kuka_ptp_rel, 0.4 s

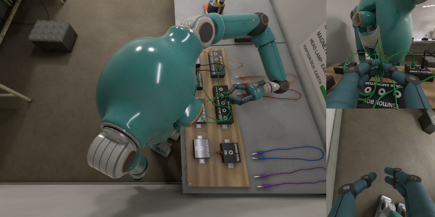R joints 22 -1 125 24 91 41 20, -128 -315 360, -67 7 -74, -38 82 43, 17, tips 0 -18 145, 12 16 146, -12 16 146. L joints 56 68 -67 89 156 -101 -34, 274 216 905, -76 -65 -4, -64 76 -10, 5, tips 0 12 145, 12 -9 146, -12 -10 147. Torso joints 452. Base. Camera 193 -199 1580, -22 29 -93, 86 50 -5

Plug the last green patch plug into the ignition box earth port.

R: PTP_REL {A1 0.05, A2 -0.05, A3 0.02, A4 0.11, A5 0.02, A6 0.01, A7 -0.05}
R: GRIP(16.7)
L: PTP_REL {A1 -0.26, A2 -1.18, A3 -0.23, A4 -2.28, A5 -0.35, A6 -1.16, A7 -0.49}
L: GRIP(0.0)
L: SET_thumb({thumb_x 0.0, thumb_y -2.3, thumb_z -0.9})
L: SET_index({index_x 0.0, index_y 1.6, index_z -0.7})
L: SET_middle({middle_x 0.0, middle_y 2.5, middle_z -0.6})
